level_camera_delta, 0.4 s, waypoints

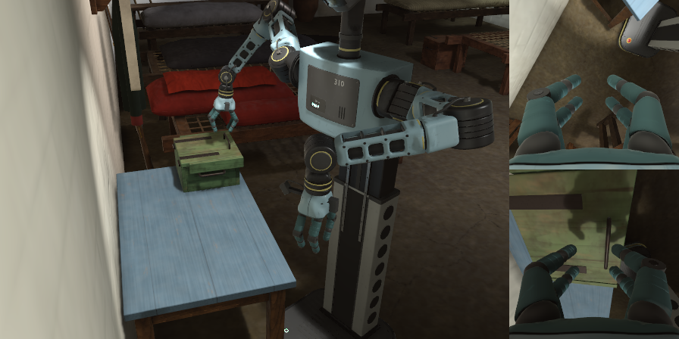R -137 798 1802, -13 99 -4, 95 14 27, 47, tips 19 -32 131, 19 32 131, -19 31 131, -19 -32 131. L 135 673 885, 0 100 0, 55 0 84, 35, tips 19 26 131, 19 -26 131, -19 -26 131, -19 26 131. Base. Camera 1013, 0 48 88, 100 0 0

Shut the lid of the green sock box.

R436456482504500485502t500498500i500501500m500502500r500499500 L500500501500500500499i500500500m500500500r500500500 B500500500
